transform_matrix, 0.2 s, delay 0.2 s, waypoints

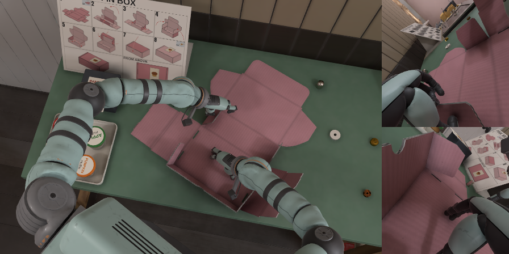R 449 29 13, 1 2 -100, 26 97 2, 81, tips 13 -7 103, 18 86 105, 3 86 105. L 584 124 54, 11 -13 -99, -63 76 -17, 24, tips 12 -14 91, 14 -64 91, 5 -37 63. Base. Camera 69 -109 1347, 30 21 -93, 57 -82 0
right matrix: -0.966 0.257 0.012 0.449 0.257 0.966 0.023 0.029 -0.006 0.025 -1.000 0.013; gripper: 0.081; thumb: 0.013 -0.007 0.103; index: 0.018 0.086 0.105; middle: 0.003 0.086 0.105
left matrix: -0.769 -0.629 0.114 0.584 -0.640 0.758 -0.128 0.124 -0.006 -0.171 -0.985 0.054; gripper: 0.024; thumb: 0.012 -0.014 0.091; index: 0.014 -0.064 0.091; middle: 0.005 -0.037 0.063
base: 0.000 0.000 0.000

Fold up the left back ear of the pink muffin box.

right matrix: -0.967 0.256 0.004 0.449 0.256 0.966 0.019 0.028 0.001 0.019 -1.000 -0.001; gripper: 0.077; thumb: 0.008 -0.001 0.103; index: 0.018 0.087 0.106; middle: 0.002 0.090 0.106
left matrix: -0.766 -0.633 0.111 0.587 -0.643 0.755 -0.131 0.084 -0.001 -0.172 -0.985 0.014; gripper: 0.021; thumb: 0.016 -0.016 0.091; index: 0.013 -0.064 0.092; middle: 0.005 -0.037 0.062
